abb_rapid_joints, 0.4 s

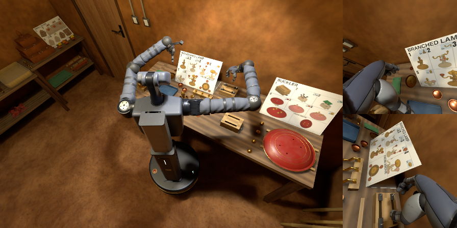R joints 47 97 -41 92 117 -62 -35, 461 -517 219, 3 4 -100, 88 47 5, 47, tips 15 15 125, 24 77 126, 6 78 125, -10 40 66, -22 39 60. L joints 102 3 -71 71 61 -97 62, 608 -54 353, 0 0 -100, -100 0 0, 96, tips 15 12 123, 21 -106 124, 4 -106 125, -13 -107 122, -28 -104 102. Torso joints 610. Base. Camera -578 -211 1165, 59 13 -80, 6 -99 -12
T_ROB_R: MoveAbsJ [46.6,96.7,-41.4,92.2,117.2,-61.9,-35.0], vmax, fine, tool0;
T_ROB_R: g_MoveTo 47.2;
T_ROB_R: Set_thumb [15.3,15.3,124.6];
T_ROB_R: Set_index [23.7,76.8,125.7];
T_ROB_R: Set_middle [5.9,78.2,125.4];
T_ROB_R: Set_ring [-10.1,40.3,66.2];
T_ROB_R: Set_little [-21.7,38.7,59.8];
T_ROB_L: MoveAbsJ [102.5,3.3,-71.1,70.9,61.0,-97.0,61.8], vmax, fine, tool0;
T_ROB_L: g_MoveTo 96.0;
T_ROB_L: Set_thumb [15.1,12.0,123.1];
T_ROB_L: Set_index [21.1,-105.7,124.2];
T_ROB_L: Set_middle [4.0,-106.2,125.3];
T_ROB_L: Set_ring [-12.5,-106.9,121.6];
T_ROB_L: Set_little [-28.1,-104.4,102.2];
Set_torso [610.4];
Set_base [0.0,0.0,0.0];

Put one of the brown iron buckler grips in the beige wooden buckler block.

T_ROB_R: MoveAbsJ [50.5,76.5,-38.5,69.7,112.4,-76.2,-58.6], vmax, fine, tool0;
T_ROB_R: g_MoveTo 43.9;
T_ROB_R: Set_thumb [15.2,17.5,124.4];
T_ROB_R: Set_index [23.7,75.8,125.7];
T_ROB_R: Set_middle [5.9,76.2,125.4];
T_ROB_R: Set_ring [-10.1,40.4,66.1];
T_ROB_R: Set_little [-21.5,38.7,59.7];
T_ROB_L: MoveAbsJ [102.5,3.3,-71.1,70.9,61.1,-97.1,61.7], vmax, fine, tool0;
